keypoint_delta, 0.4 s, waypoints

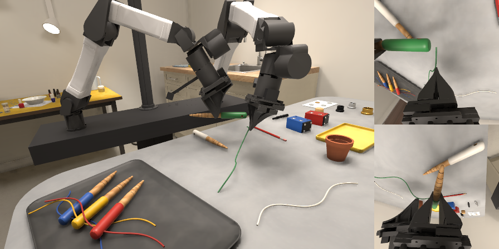R 75 206 644, 49 87 -6, 9 2 100, 15. L 169 227 570, -26 96 -13, 96 26 -6, 0. Camera 312, -2 34 94, 100 6 0

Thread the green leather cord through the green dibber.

R488537524511485477511492467 L501500500499500499499500499
